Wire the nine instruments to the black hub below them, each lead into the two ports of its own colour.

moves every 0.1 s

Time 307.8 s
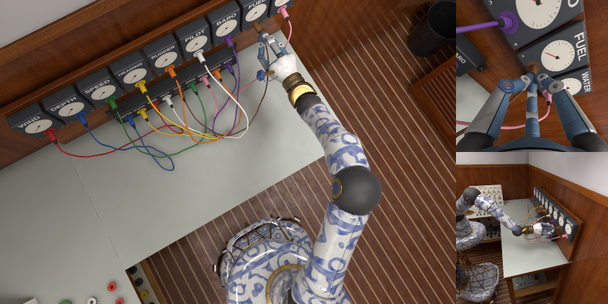C580 R524735376452509587572447545000t500496648i503504648m493504648e562676261

R494500505
R495500503
R497500500
R498500498t500541462i456472439m545474442
Rt500531474i464476458m537478460
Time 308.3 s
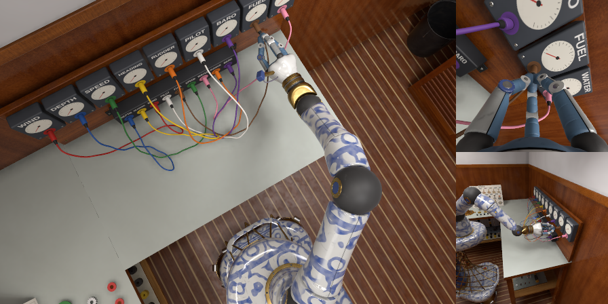C580 R524736376452509587572447545000t500496648i503505648m493504648e562675261

R498500499t500506492i489491487m513492487
Rt500487498i511504497m492504497
Rt500484499i515506499m489507499
Rt500484501i514506501m488508501
R501500499t500492501i508504502m490506501
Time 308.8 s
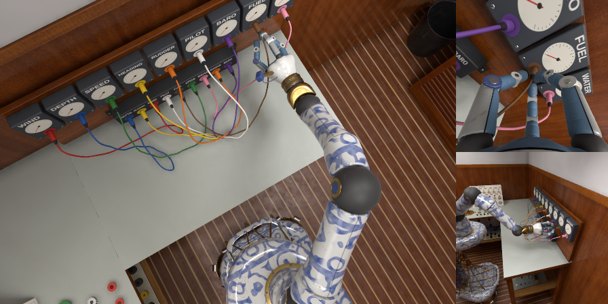C580 R523736376452508587572447545020t500481646i515508646m485509646e562675261

Rt500499501m496502501
R500499500t500502500m501500500
R501497497m503498500
R503494494
R506489488499500500500
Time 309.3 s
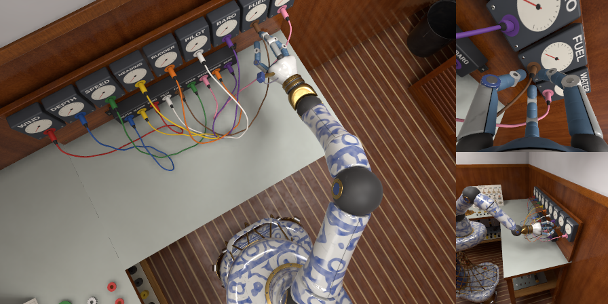C580 R524734375452508587572447545024t500480647i517510647m482510646e562674260

R509484481498500499500
R511479472496500498500
R512477464493500497500t500497500i503502500m497502500
R513476458490500495500t500492500i507504500m492505500
R512476453488500494500t500486500i512507500m488507500
